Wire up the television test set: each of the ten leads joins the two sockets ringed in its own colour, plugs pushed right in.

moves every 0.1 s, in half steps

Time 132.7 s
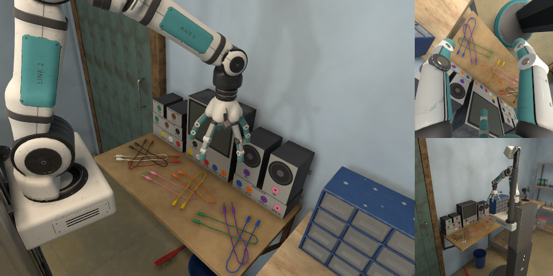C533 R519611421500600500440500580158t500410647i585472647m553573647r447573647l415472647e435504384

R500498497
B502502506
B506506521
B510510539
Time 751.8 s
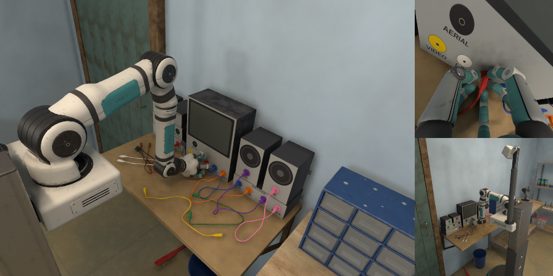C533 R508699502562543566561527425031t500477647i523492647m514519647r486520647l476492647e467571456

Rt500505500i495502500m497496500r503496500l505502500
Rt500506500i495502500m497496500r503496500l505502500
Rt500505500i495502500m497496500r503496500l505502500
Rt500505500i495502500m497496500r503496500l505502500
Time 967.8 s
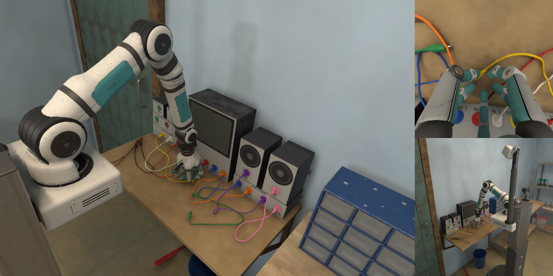C533 R494702484508599512491489599036t500474647i524492647m515521646r485521647l475492647e464546446

R500444497
R500452497
R501474499
R500492497
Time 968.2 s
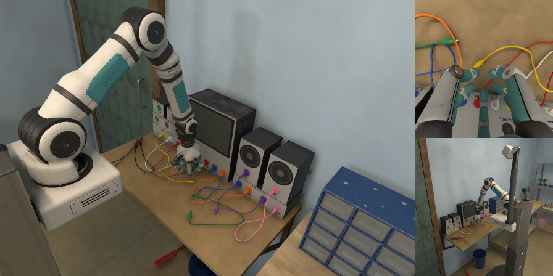C533 R494692484508599512491489599036t500474647i524492647m515521646r485521647l475492647e461538442

hold
hold
hold
R500496497501504501500t500504500i497501500m499498500r502498500l503501500
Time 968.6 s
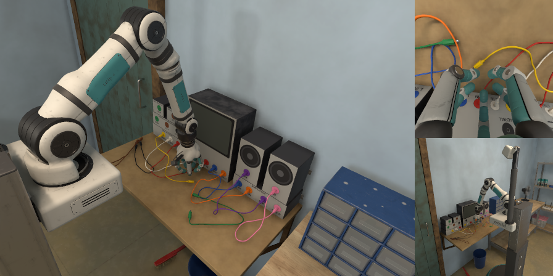C533 R494692484508599512492489599036t500474647i524492647m515521646r485521647l475492647e461538442

R500492497503510500500t500506500i494502500m497495500r503496500l506502500
R499484496507522499500t500506500i495502500m495493500r503496500l505502500
R496478496510534499500t500506500i495502500m497496500r503495500l505502500
R494478494511546500500t500506500i495502500m497496500r503495500l505502500
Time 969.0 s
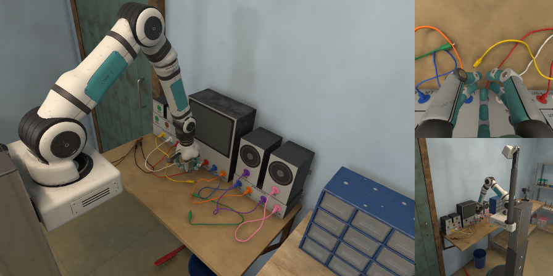C533 R494689484511598515512483598023t500481647i519494647m511516647r488516647l481494647e459536440

R493482493513554502500t500502499i498500499m499499499r501498499l502501499
R493484493514556503500t500507496i490503495m494491495r506492495l510503495
R493488493517554503500t500501500i498500500m499499500r502499500l502501500
R493490493517552503500t500503499i496501498m498497498r503497498l504501498
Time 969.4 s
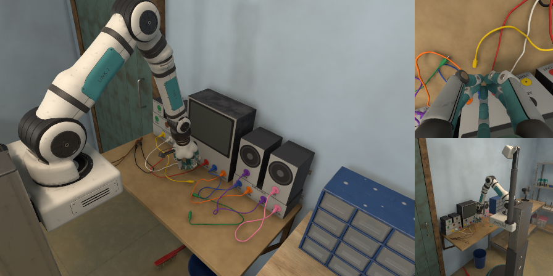C533 R492686483516596521551474582012t500486646i513496645m508511645r492512645l487496645e457532439

R492492491514550506500t500508495i489504493m493491493r507490493l511504493
R492494494513544504500t500498501i502500501m501502502r499501501l498499501
R494494494513536504500t500496502i504499503m502503503l496499503
R496496493511530506500
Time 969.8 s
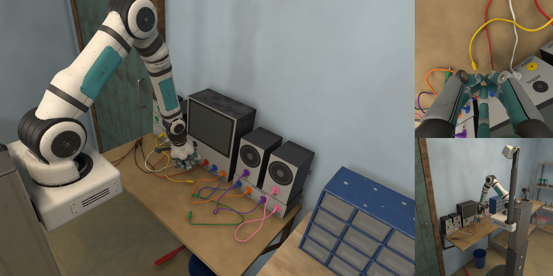C533 R491685482520595523575470559013t500485646i514496646m508512646r492512646l486495646e455530438

R494496494513532504500t500499501
R493496493517542506500
R490496493518552507500
R490496493518558507500
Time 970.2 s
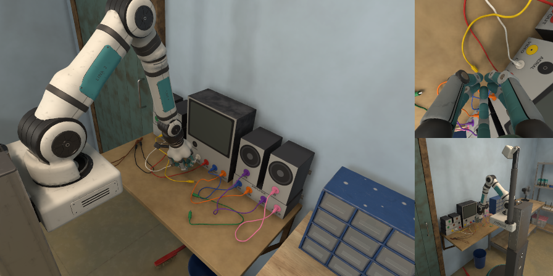C533 R489684481525593527591468526015t500484647i515495646m509512646r491513646l485495646e454529438

R489498491520558506500
R489498491520556506500
R490498490520556506500
R490498493521556505500
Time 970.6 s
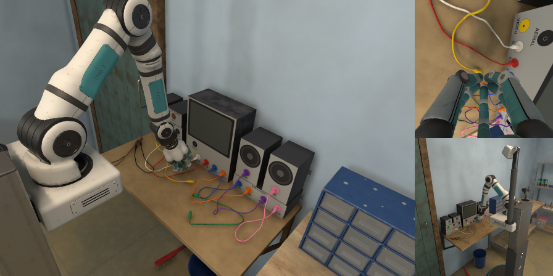C533 R487684480533590529594472480015t500484647i515495646m509512646r491513646l485495646e452529439

R489500491521556505500
R489502491521554505500
R489504491523554503500
R489504491523556503500
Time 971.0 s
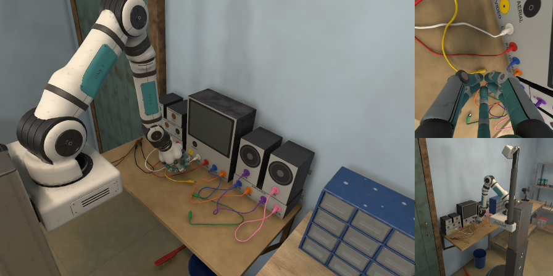C533 R485685479542587528577482439015t500485647i515495646m509512646r491513646l485495646e449530443

R489504491524556502500
R489506491524554499500
R489510491524552499500
R487512493526552498500
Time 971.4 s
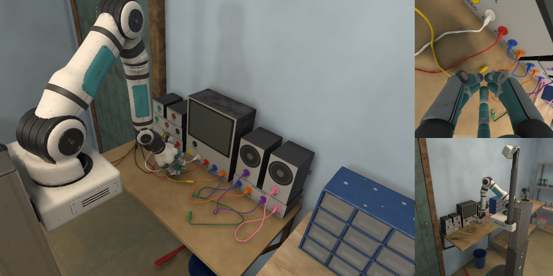C533 R483687477552582524545497411015t500485647i515495646m509512646r491513646l485495646e445534448

R489516494527552496500
R490524493528552495500
R490530493526546495500
R492534494520538495500
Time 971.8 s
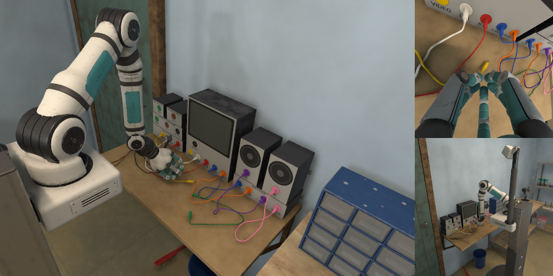C533 R481692476563576518510515402015t500485647i515495646m509512646r491513646l485495646e440542457

R496532496516528496500
R499522496510516496500
R500512497504508499500
hold
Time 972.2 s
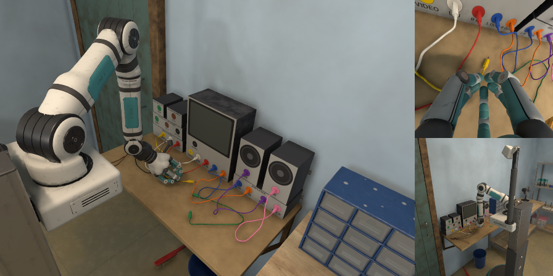C533 R481697476566573515499521402015t500484647i515495646m509512646r491513646l485495646e438549462

hold
hold
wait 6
R510498502501498499500
R523500503
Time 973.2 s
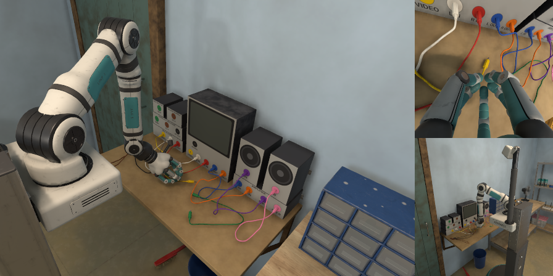C533 R481697476566573516500521402015t500485647i515495646m509512646r491513646l485495646e439549462

R528502503500498500500
R528502506
R528504506500498500500
R530506505
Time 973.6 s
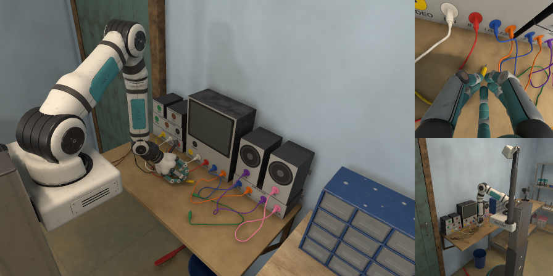C533 R488698478566573516501521402015t500485647i515495646m509512646r491513646l485495646e444550461

R530506505501498499500
R530506505501498499500
R524508505500498500500
R518510502500498500500
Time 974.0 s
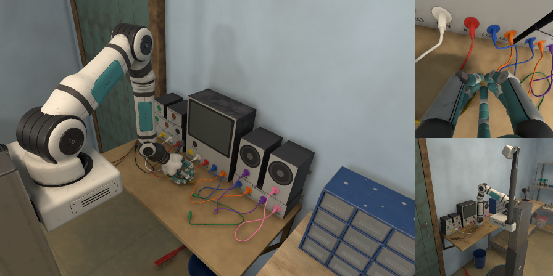C533 R494700480566573517502521402015t500485647i515495646m509512646r491513646l485495646e448553460

R513510502
R507512499
R503514497
R501514499
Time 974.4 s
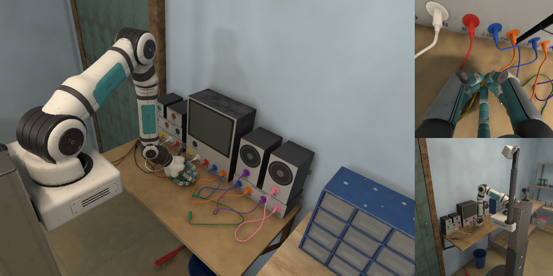C533 R496703480566573518503521402015t500485647i515495646m509512646r491513646l485495646e450556461

R500514497
R500516497
R500514497r496499501
R500512497
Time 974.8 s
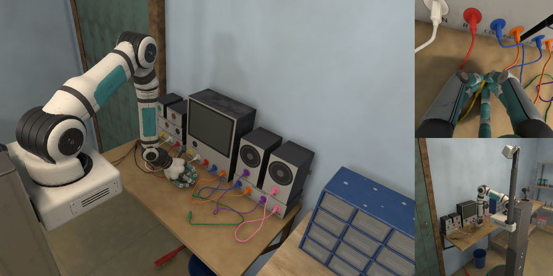C533 R496706480566573518503521402014t500484647i515495646m509512646r495514645l488493645e451559462

Rr494499502l496504502
hold
Rr492499503l495505502
Rl494505502
Rr491499503l494506502
R501498499r490498503l493506502
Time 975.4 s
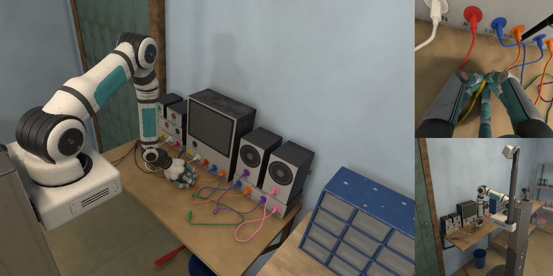C533 R496706480566573518503521402015t500484647i515495646m510512646r496514646l488492646e451559462

R500490497l493507502
R500482497r489497502l493508502
R499476496500498500500r490495500
R493464496500496500500l499507500
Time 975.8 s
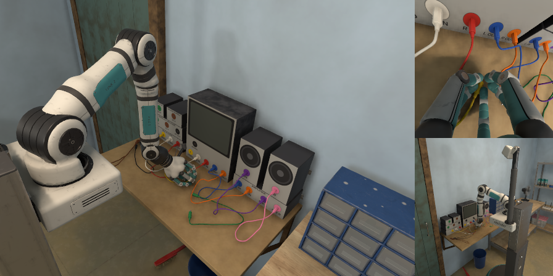C533 R496703480566573518504521402019t500484647i515495646m509513646r486517650l479495649e450556460

R484454498501492499500r497493497l503506498
R472450511501484499500r500492497l505506497
R463456528500476497500r501491496l507506496
R458472543500472497500r502491496l508506496
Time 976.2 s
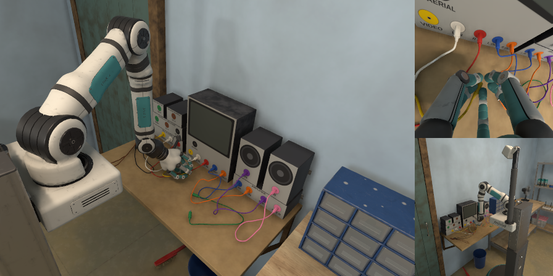C533 R490693484564572526515521404020t500484647i515495646m509513646r485516649l479495649e446547458

R458488552501470499500r503490496l508506496
R462498556503470497500r503490496l509507495
R468504562503470497500r502490495l509507495
R480510566501470499500r501490495
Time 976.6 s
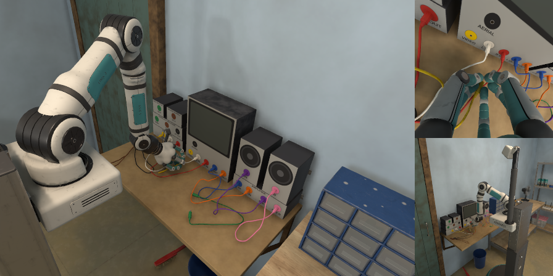C533 R481692497558570541537522410017t500484647i515495646m509513646r490515648l483494648e441547460

R492510569501472499500r501489495l508508495
R509512567501478499500
R521512563503484500500l507509495
R526508550503490500500r499489496
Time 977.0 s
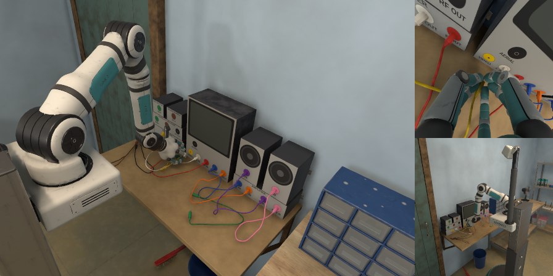C533 R482695513551569551552522417016t500484647i515495646m509513646r492514646l484493647e443552462

R525504534503494500500r498489496l507510495
R517502520500496500500
R508500509r497488496
Rl507511495
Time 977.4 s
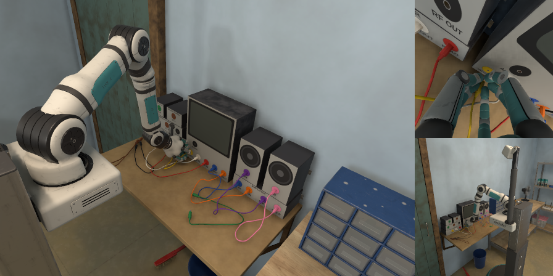C533 R486696519550569552555522419016t500484647i515495646m509513646r492514646l485493647e445554462

hold
Rr497487496
hold
Rr496487496l507512495
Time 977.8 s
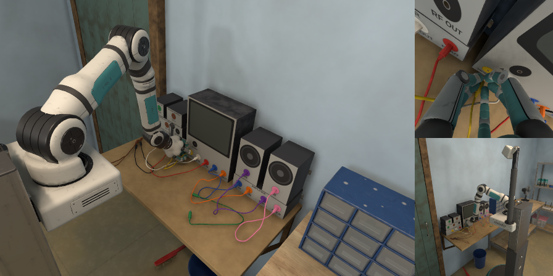C533 R486696519550569552555522419016t500484647i515495646m509513646r492514647l485494647e445554462

hold
Rr496486496
hold
Rl508513494
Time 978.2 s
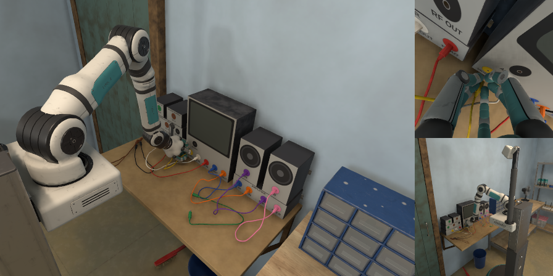C533 R486696519550569552555522419016t500484647i515495646m509513646r491514647l484493647e445554462

Rr496486495
hold
Rr496485494l508514493
R501498499
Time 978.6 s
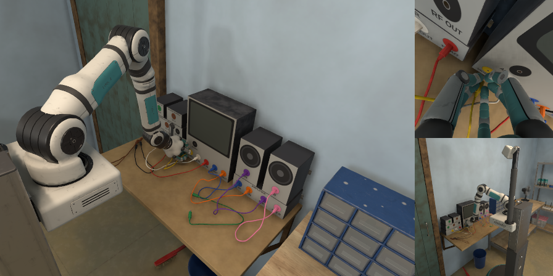C533 R486696519550569552555522419016t500484647i515495646m509513646r491514647l484494647e445554462

R506498500506502497500
R508498503509506495500r495485494
R510498504l508515493
R508498506
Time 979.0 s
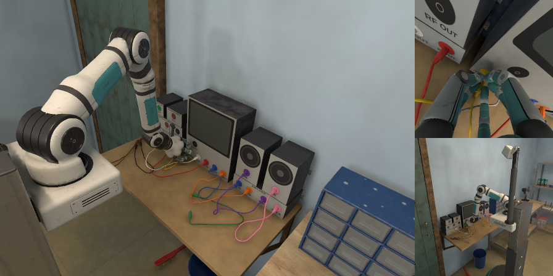C533 R488696520553566553553523419016t500484647i515495646m509513646r491514647l485494647e445556463

R508496506501500499500r495484494l509515493
R507498504l509515492
R504498501r495483493
R504498501l509516492
